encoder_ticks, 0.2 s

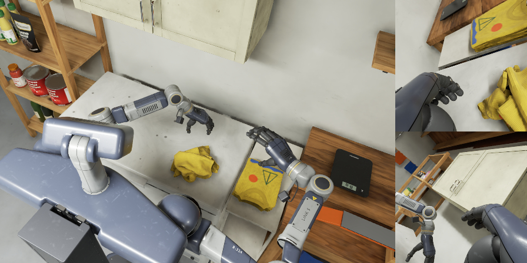R joints 93 99 -87 83 4 75 95, 430 -321 382, 33 69 -64, 27 58 77, 96, tips 15 -12 123, 21 106 124, 4 107 125, -13 107 122, -28 104 102. L joints 10 72 -64 60 74 -68 -22, 597 -41 130, -1 0 -100, -45 89 1, 72, tips 15 -4 124, 21 -91 125, 4 -91 125, -12 -92 122, -28 -93 108. Torso joints 597. Base. Camera -224 -374 1211, 59 24 -77, 44 -90 5
3109,3170,1058,2995,2095,2898,3124,96,15,-12,123,21,106,124,4,107,125,-13,107,122,-28,104,102,2163,2868,1322,2731,2892,1276,1799,72,15,-4,124,21,-91,125,4,-91,125,-12,-92,122,-28,-93,108,597,0,0,2048

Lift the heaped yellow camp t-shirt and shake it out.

3110,3168,1056,2996,2094,2897,3121,96,15,-12,123,21,106,124,4,107,125,-12,107,121,-28,104,102,2120,2846,1309,2670,2903,1326,1745,72,15,-3,124,21,-91,125,4,-91,125,-12,-91,122,-28,-93,108,599,0,0,2048
